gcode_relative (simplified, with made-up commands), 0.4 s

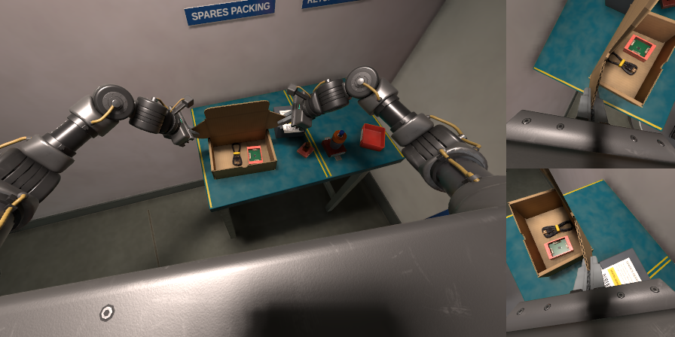R 617 -201 149, 37 51 -78, 93 -29 25, 2. L 611 104 151, 36 -37 -86, -91 -32 -25, 2. Base. Camera 115 -11 742, 48 -8 -87, -17 -99 0

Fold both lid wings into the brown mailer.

T1 G91 G1 X-9.2 Y4.1 Z-2.8 A3.5 B0.1 C-11.7 S0.0
T2 G91 G1 X-11.8 Y-5.5 Z-3.8 A-3.0 B0.1 C12.7 S0.0
